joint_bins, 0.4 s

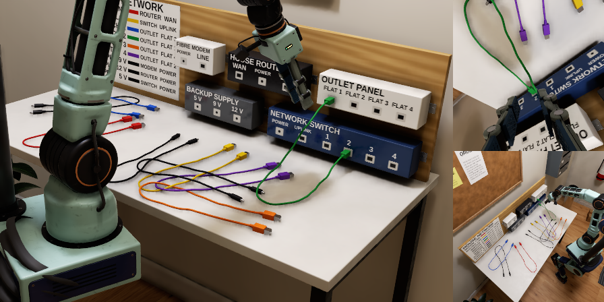R joints -8 8 1 103 -11 42 23, 583 49 1015, 47 -6 -88, 12 99 0, 32. Torso joints 228. Base. Camera -345 -1007 1492, 52 75 -41, 83 -55 4

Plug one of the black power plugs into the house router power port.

105 122 123 152 87 136 229 59 128 128 128 128
